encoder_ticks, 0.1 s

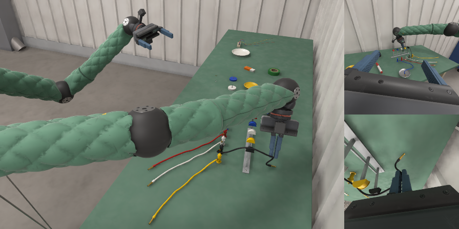R joints 93 17 -109 34 -90 104 -36, 1040 -352 66, -28 -37 -89, 77 -63 2, 4. L joints 42 31 -9 98 102 -68 130, 865 235 275, 33 -94 -7, -93 -32 -17, 110. Torso joints 599. Camera 481 -840 707, 31 75 -58, 92 -38 -1
3110,2244,802,2432,1025,3228,1635,4,2526,2396,1949,3167,3208,1274,3532,110,599

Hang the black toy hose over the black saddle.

3110,2244,802,2432,1025,3229,1635,20,2526,2396,1949,3167,3208,1274,3532,110,599
